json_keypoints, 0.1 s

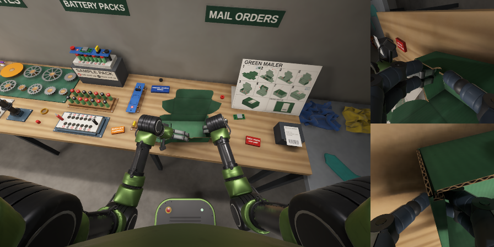R 529 -132 35, 34 31 -89, 0 95 33, 4, tips 0 -10 147, 12 10 146, -12 13 144. L 448 7 121, 5 -78 -62, 28 61 -74, 26, tips 0 23 146, 12 -20 146, -12 -21 147. Base. Head 0 60. Camera 100 0 878, 50 0 -87, 0 -100 0
{"right": {"points": [488.5, -168.8, 141.9, 529.2, -143.4, 31.2, 529.2, -120.3, 39.2], "thumb": [0.0, -10.0, 146.9], "index": [11.5, 9.9, 146.4], "middle": [-11.5, 13.2, 143.9]}, "left": {"points": [442.1, 100.8, 196.1, 454.0, 21.1, 104.3, 441.2, -6.8, 138.3], "thumb": [0.0, 22.5, 146.1], "index": [11.5, -20.1, 146.2], "middle": [-11.5, -20.7, 146.7]}, "base": [0.0, 0.0, 0.000], "head": [0.001, 1.050]}

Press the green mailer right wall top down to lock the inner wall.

{"right": {"points": [488.6, -168.8, 141.0, 529.5, -141.1, 31.2, 529.5, -122.2, 37.8], "thumb": [0.0, 5.3, 140.3], "index": [11.5, -7.0, 138.4], "middle": [-11.5, -0.5, 137.9]}, "left": {"points": [390.1, 138.2, 173.1, 402.7, 70.8, 72.0, 387.8, 39.1, 101.7], "thumb": [0.0, 22.1, 146.0], "index": [11.5, -20.5, 146.1], "middle": [-11.5, -20.2, 146.1]}, "base": [0.0, -0.1, 0.000]}
